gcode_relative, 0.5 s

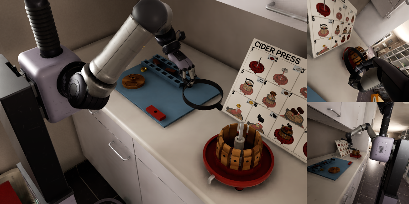R 423 -199 188, 0 -11 -99, -4 -99 11, 18, tips 13 23 104, 20 53 106, 6 54 105, -9 36 47. Base. Camera -233 -891 868, 46 63 -63, 78 -63 -7

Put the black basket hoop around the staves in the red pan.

G91 G1 X-17.5 Y-111.8 Z34.2 A1.4 B-0.1 C0.9 S2.9
